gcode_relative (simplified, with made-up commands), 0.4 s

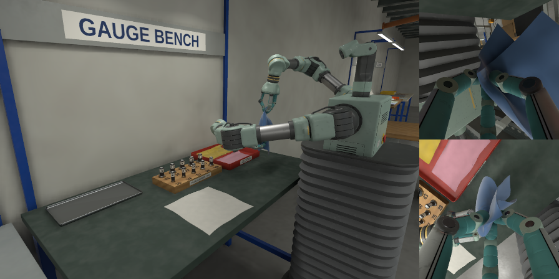R 459 -25 1178, 18 0 -98, -97 -18 -17, 5, tips 0 -8 146, 8 7 147, -9 8 147. L 419 65 1023, -63 -70 -34, 78 -57 -27, 5, tips 0 9 147, 9 -7 147, -8 -7 147. Base. Camera -192 1156 1372, 64 -72 -26, -75 -67 0

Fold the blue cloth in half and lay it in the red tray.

T1 G91 G1 X0.8 Y-8.1 Z-11.9 A0.4 B0.6 C-1.1 S0.0
T2 G91 G1 X2.5 Y5.6 Z-1.8 A5.3 B-3.2 C2.3 S0.0
